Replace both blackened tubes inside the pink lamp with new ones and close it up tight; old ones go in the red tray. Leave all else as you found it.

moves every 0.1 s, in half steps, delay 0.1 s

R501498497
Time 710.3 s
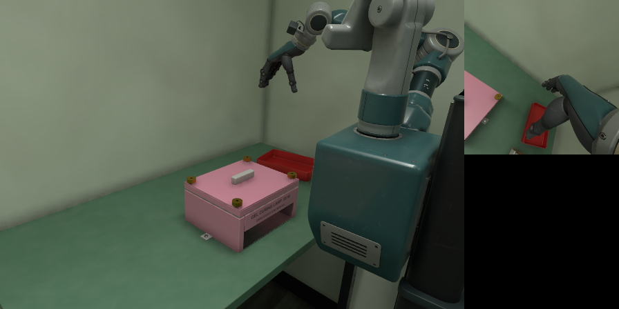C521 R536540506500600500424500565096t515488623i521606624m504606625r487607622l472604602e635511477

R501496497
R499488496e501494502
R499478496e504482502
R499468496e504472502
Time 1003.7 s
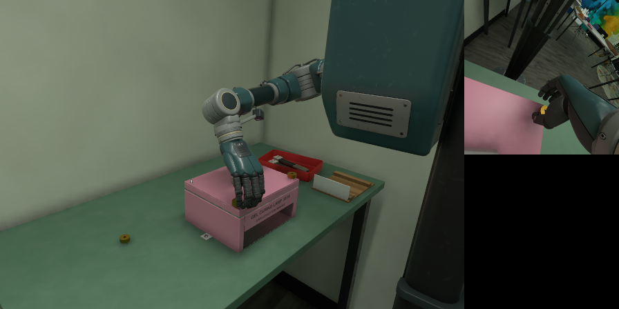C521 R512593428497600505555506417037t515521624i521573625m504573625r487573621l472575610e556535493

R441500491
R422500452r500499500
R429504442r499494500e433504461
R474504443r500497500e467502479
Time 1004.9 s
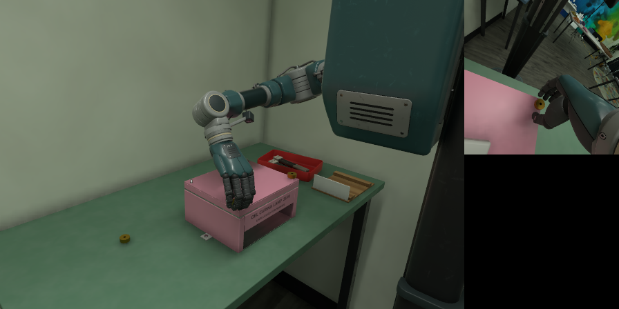C521 R505594424499600501555501417037t515521624i521573625m504573625r488574621l472575610e552537490

Rt500504500i500496500m500495500r500495500l500496500
Rt500504500i500496500m500495500
Rt500504500i500496500m500495500r500495500l501495500
Rt500504500i500496500m500495500r500495500l501495500
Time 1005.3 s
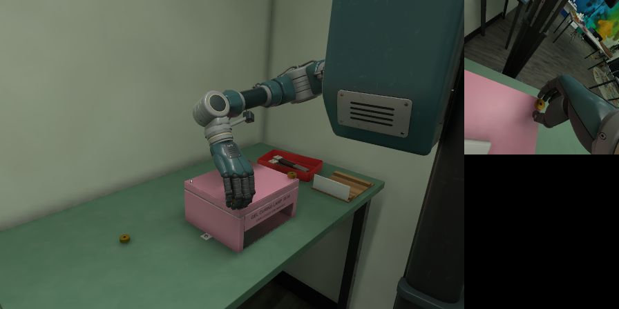C521 R506594424499600501555502417028t515525624i521568625m504567625r488568621l472571610e552537490

Ri500496500m500495500r500495500l500494500
Rt500504500i500496500m500501500r500495500l500494500
Rt500504500i500501500r500495500l500494500
Rt500504500m500501499r500495500l500494500
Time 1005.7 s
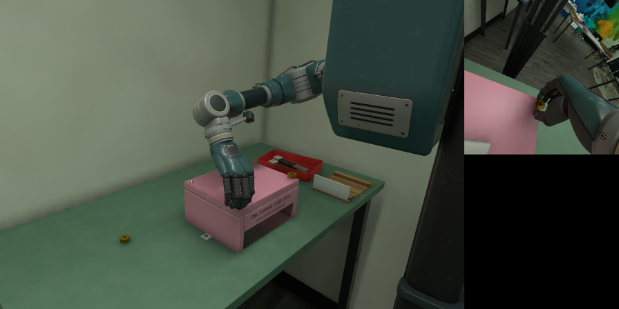C521 R506594424499600501555501417022t515529624i521566626m504566626r488562621l473563610e552537490

Rt500501500r500495500l500494500
Rt501509497i500492498m500496499r500499500l500501500
Rt502520493i500485496m500493498r500501500
R501500497500508500500t502524491i499484495m500492497
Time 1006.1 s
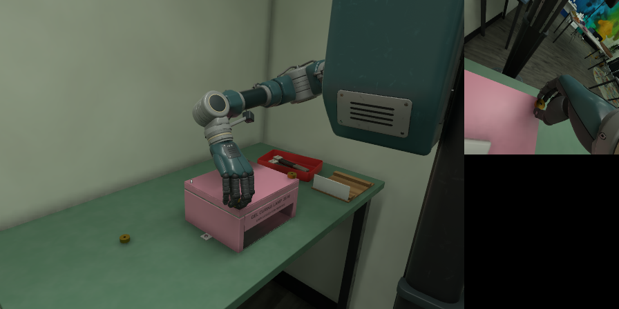C521 R505594424499600501555502417018t515532624i521565625m504566625r488559621l473561610e552537490

R501500497500542500500
R499500496500580500500t502520493i499487496m501493498l500500499
R499498496501600502500t503521492i499486496
R497498495499602503500t504523491i499486496m501491497e584502528
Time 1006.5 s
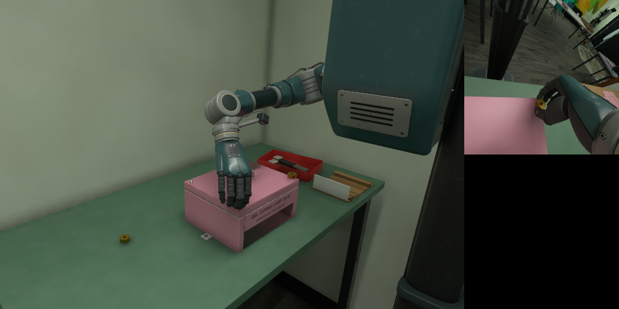C521 R507594424500600502509502400015t514534623i522562625m504567625r488560622l473562609e565539495

R493500497499602503500t505525489i499486495m500488495
R492498498499596503500t507525489i499488496m500487495
R490498499499562503500t509525489
R499500498500474500500t511525490
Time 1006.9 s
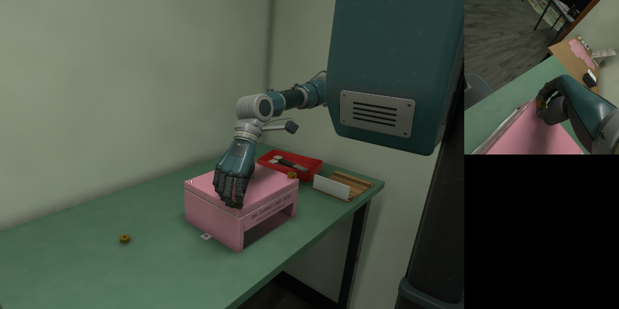C521 R507594424501600501449501414014t509534623i523560624m504568626r488560622l473562609e578540498

R497500499t513525490m500486495
hold
hold
hold
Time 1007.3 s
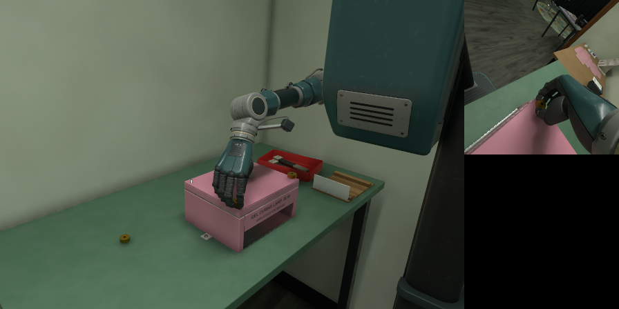C521 R507594424501600501467501406015t512534623i523561625m503567626r488560622l473562609e574538498

Rt506516494i498493497m501492497
R498498497t501503500i500499500m500499500
Rt500499500i500501500m500501500r500501500l500501500
R498496497t500499500i500502500m500501500r500502500l500502500
Rt501499500i500502500m500502500r500503500l500503500
R501494497t501498500i500502500m500503500r500503500l500503500
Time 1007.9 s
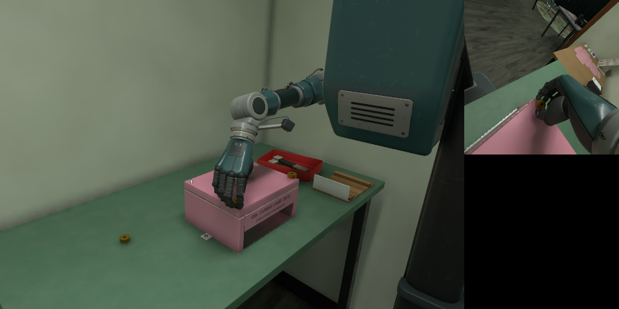C521 R507594424501600501466501406020t511531624i523563625m502568626r488561622l473563609e574538498

R501484497t502491500i500507500m500507500r500510500l500510500
R499472498t502488500i499512500m501507499r500512500l500512500
R484472498500508500500t502491500i498509500m501504499
R466480499500516500500m501500499
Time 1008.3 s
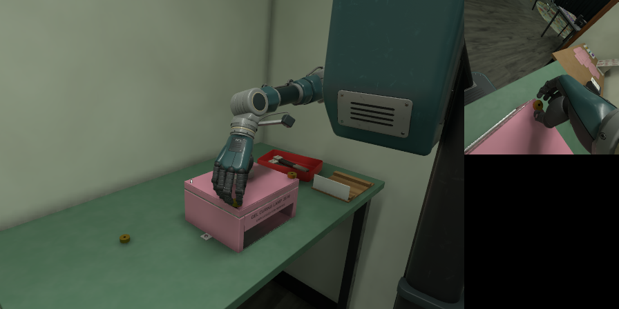C521 R506589424500600501466501406037t514522624i522573625m503575625r488572622l472574609e573536498

R435494500500522500500i499500500m501499500
R409508501500526500500
R397520502500526500500t501500501
R396526503501524502500
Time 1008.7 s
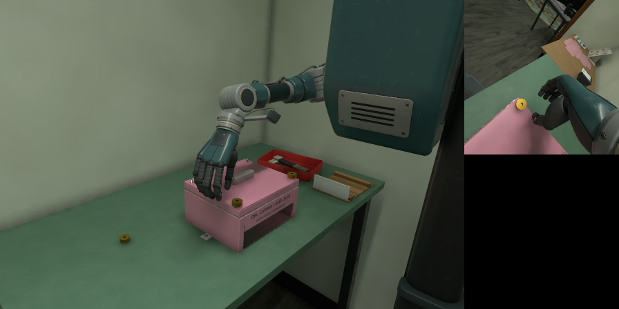C521 R490589425501600500450501413040t514519624i521574625m504575625r488575622l473577609e563538494

R399532503501524502500
R401536504501524502500
R400538502501524502500
R400540502501524502500
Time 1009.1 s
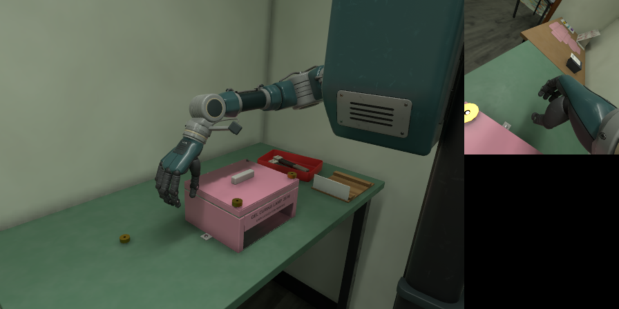C521 R468596426501600500435501424040t515520625i521574625m504575625r488575622l473577609e550542486

R401542504502524503500
R404546504502524503500
R407550502502524503500
R415554502501524502500
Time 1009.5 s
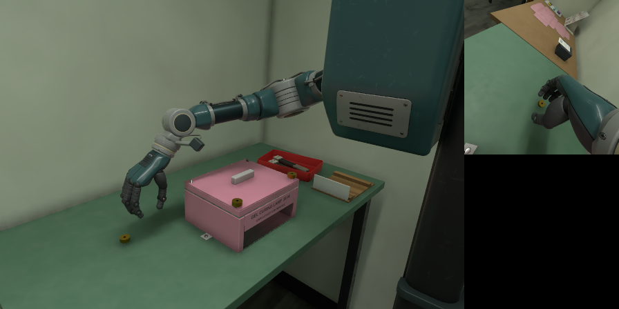C521 R447606428501600501423501437040t515520625i521574625m504575625r488575622l472577609e537546473

R438550501501520502500
R464540500502516503500
R486524500501510504500
R497508499
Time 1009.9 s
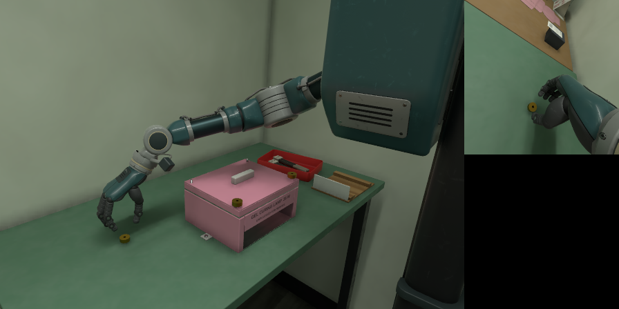C521 R435616428500600501415501448040t515520625i521574625m504575625r488575622l472577609e531548463

hold
hold
R503520498
R503538498502498499500e494508480
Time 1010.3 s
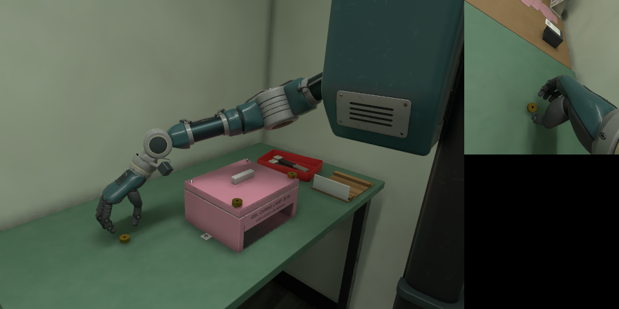C521 R435616428499600500414500448040t515520625i521574625m504575625r488575622l472577609e531549463

R502542496e492508477
R501532497500500500500
R502518499
R502504499
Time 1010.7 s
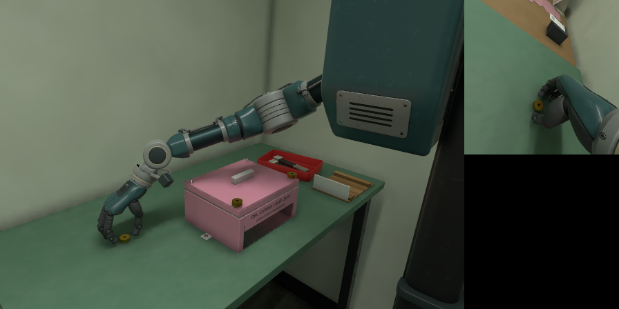C521 R435624428500600501415500448040t515520625i521574625m504575625r488575622l473577609e530551459

hold
hold
Rt500503500i500498500m500498500r500497500l500496500
Rt500505500i500496500m500495500r500495500l500494500
Rt500505500i500496500r500495500l500494500
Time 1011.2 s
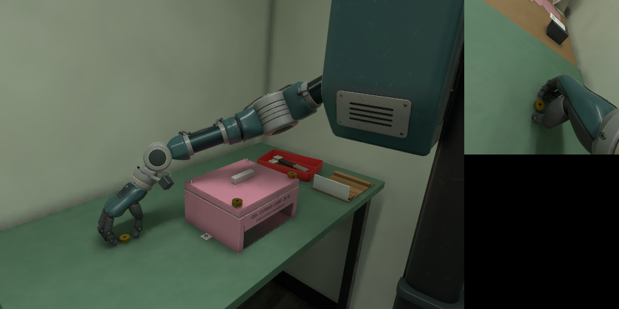C521 R435625428500600500415500448039t515520625i521574625m504574625r488574622l472576609e530551459

Rt500505500i500496500m500495500r500495500l500495500
Rt500505500i500496500m500495500r500495500l500495500
Rt500505500i500496500m500495500r500495500l500495500
Rt500505500i500496500m500495500r500495500l500495500
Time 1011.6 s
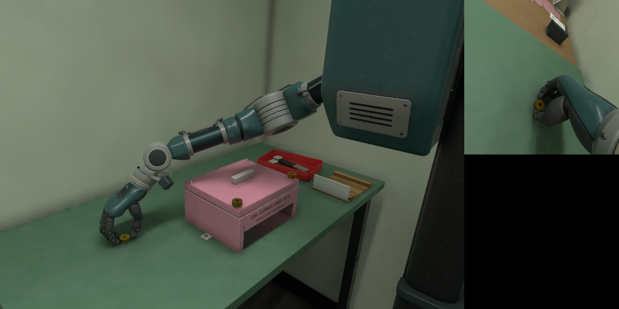C521 R435625428500600501415500448025t515527625i521568625m504567625r488566622l472568609e530551459

Rt500505500i500496500m500495500r500495500l500495500
Rt499500500i500498500m500495500r500495500l500496500
Rt500505498m500500499r500498500l500499500
Rt500511497i500497499m500500499
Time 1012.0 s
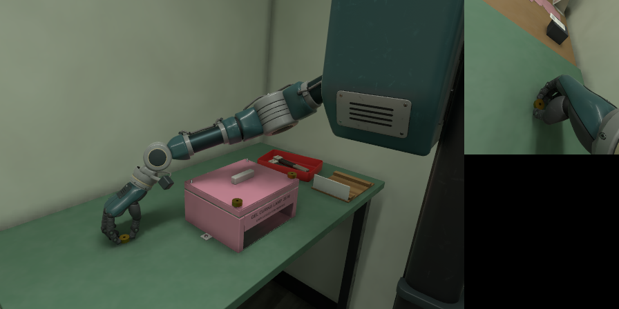C521 R435625428500600501415500448020t515529625i521565625m504563626r488561622l472562609e530551459

Rt501515495i500495498m500499498
Rt501512496m500496498
R503492498t501511497i499492498m500495498r500499500l500499500
R503482498
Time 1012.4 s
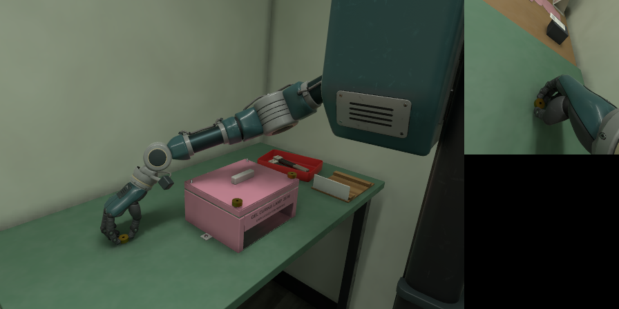C521 R435625428500600501415500448018t515533624i521567625m504565625r488561622l472562609e530551459

R509466503500492500500
R517452508500482500500
R532438519500476500500
R548428528500470500500
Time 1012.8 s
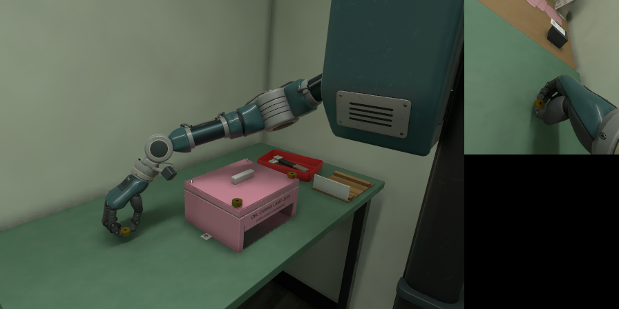C521 R438617429500600501420500441018t515532624i521566625m504564625r488560622l472562609e533548467

R558424536500468500500
R562426538499468498500
R563428540499466498500e536466558
R565432539501466497500
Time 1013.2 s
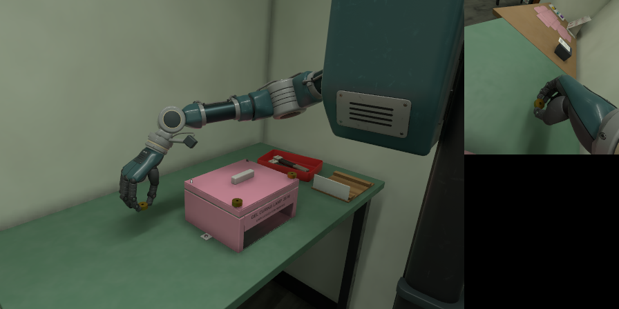C521 R450601438499600501435500424018t515532624i521566625m504564625r488560622l472561609e542542481

R567434539501466497500
R568438541499464498500
R566446540499464498500
R562456538500466500500
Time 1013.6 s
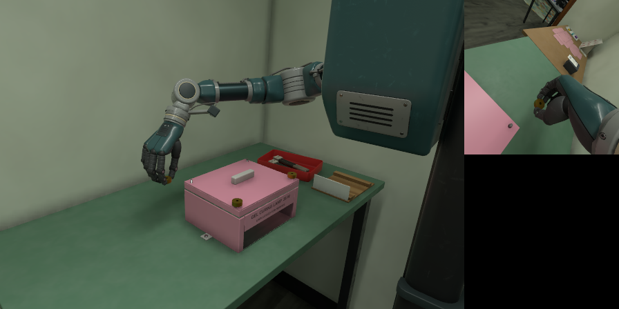C521 R463588446499600501455500411018t515532624i521566625m504564625r488560622l472561609e549537488

R549474530500468500500
R535494520501472497500
R518516509501482497500
R508526502e499504498
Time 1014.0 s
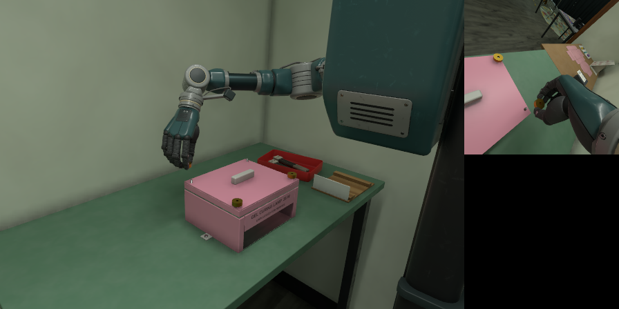C521 R474583453499600501478501402018t515532624i521566625m504564625r488560622l472561609e555535493

R503520498
R501506497500500500500
R501500497
hold
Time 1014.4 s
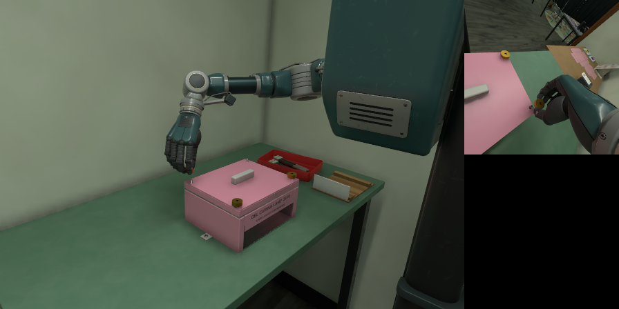C521 R474586453499600501480500402018t515532624i521566625m504564625r488560622l472561609e555535492

hold
R502502499499500498500
R504506499498500497500
R504510499496500498500
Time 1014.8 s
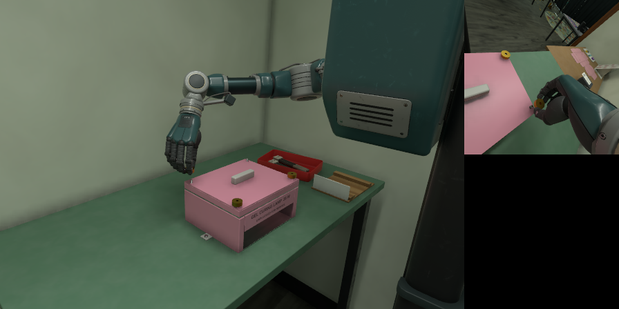C521 R475587453501600500480500402018t515532624i521566625m504564625r488560622l472561609e555536492

R504510499496500498500
R502510499
R501508497
R501510497
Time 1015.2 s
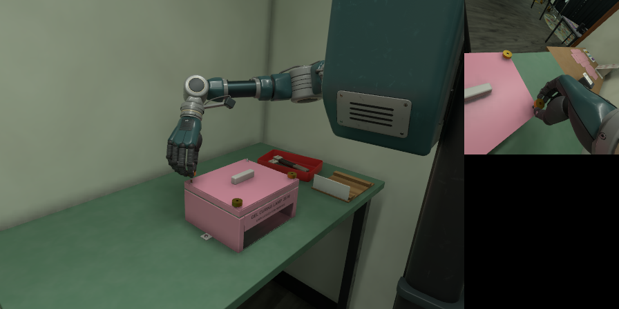C521 R475589454502600498480498402018t515532624i521566625m504564625r488560622l472561609e555537492

R501510497
R501510497
R501510497
R501510497
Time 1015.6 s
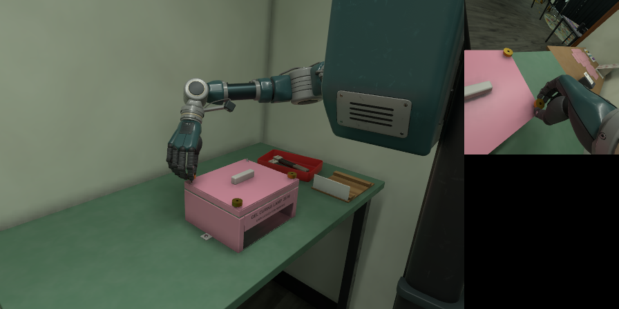C521 R475592454502600498480498402018t515532624i521566625m504564625r488560622l472561609e555538491

R501510497499506498500
R501506497501542497500
R501502497503580498500
R502500499503596498500
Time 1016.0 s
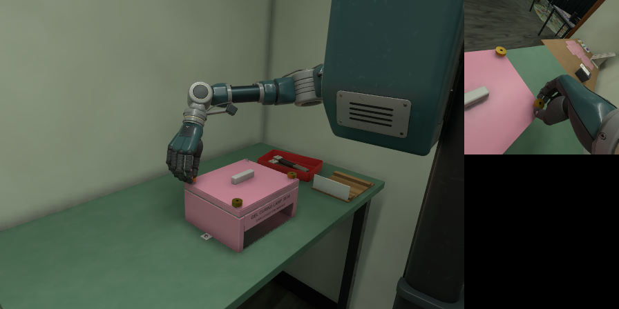C521 R475593454503600498452499412018t515532624i521566625m504564624r488560622l472561609e562540493

R501500497502592499500e559512513
R501500497500562500500
R499500498
R499500498500506500500
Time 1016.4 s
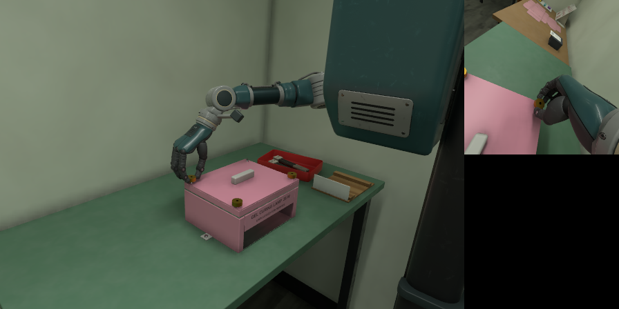C521 R475593454502600497418500443018t515532624i521566625m504564625r488560622l472561609e570541495

hold
Rt500511497i500492498m500497500
R499500498t500509498i500493498m500498500
Rt500504499i500497499m500499500
R498500501502500499500t500499500i499500500m500500499
R506500508507500500500i500502500m500501499r500501500l500501500
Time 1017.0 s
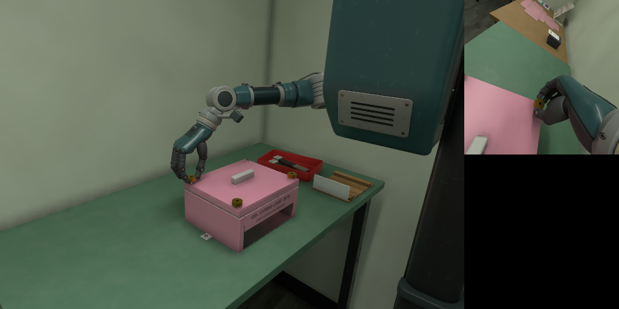C521 R475593454502600497418500443019t516531624i521566625m504564625r488560622l472561609e570541495

R514498517513500498500t500498500i500502500m500502500r500503500l500503500
R505498525512500497500t500497500i500501500m500503500r500504500l500504500
R488500529t500495500i499499499m500504500r500506500l500506500
R481500486t500492500i499499499m500506500r500511500l500511500
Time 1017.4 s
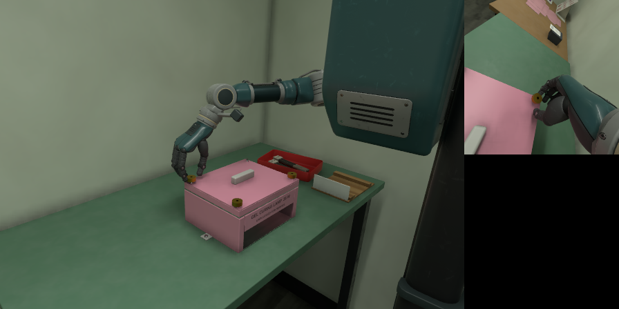C521 R475593459503600504418505443028t515528624i521575626m504567625r488564622l472566609e570540496

R484498426i499500499
R525498416i500501500
R574500448i500499500m500501500
R561502505t500501500
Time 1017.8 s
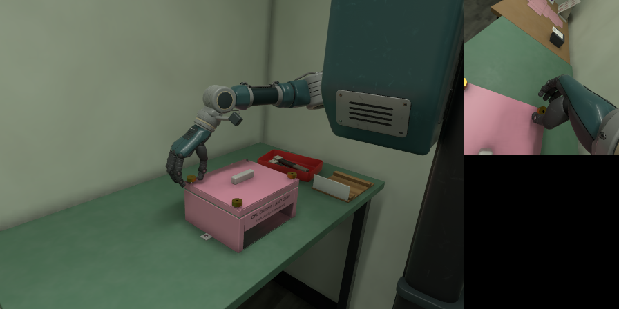C521 R477593447503600504418505443038t515520624i521574625m504572625r488573622l472575609e567542494

R507500550
R459500568
R440502569r499491499
R452500515
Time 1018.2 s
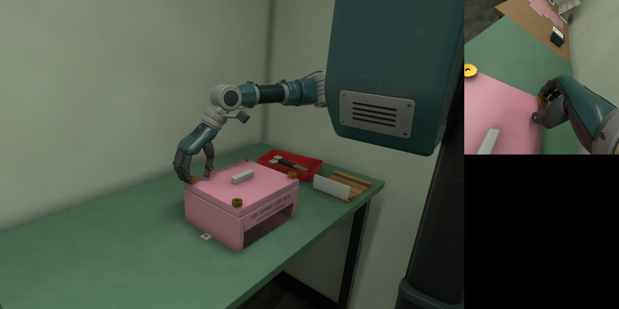C521 R478593455503600503418505442041t515521624i521576626m504577626r488575622l472575609e572541496

R477498441i499495500m500498500r500499500
R526498420501500502500
R574500448r500501500
R558500504
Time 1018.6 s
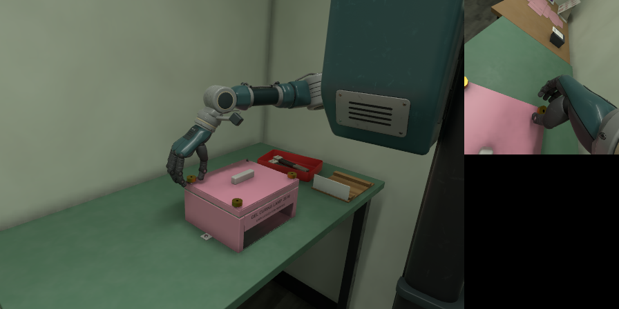C521 R478593447503600504418505443037t515520625i521573626m504573625r488573622l472575609e568542494

R505500550
R458500570
R440502569r499491499e465482502
R451502516r499495500
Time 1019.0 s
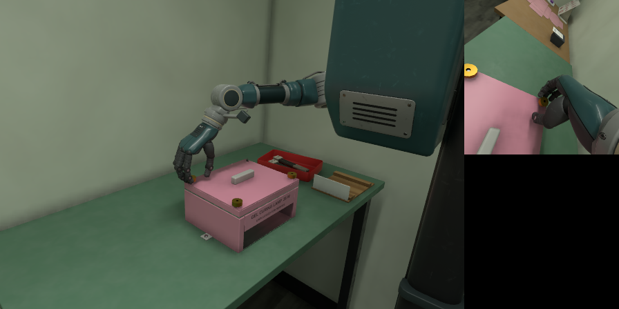C521 R478593455503600503419504442041t515521625i521576626m504578626r488575622l472575609e573541496

R474500443r500499500
R526498420
R574498448r500501500
R558500504
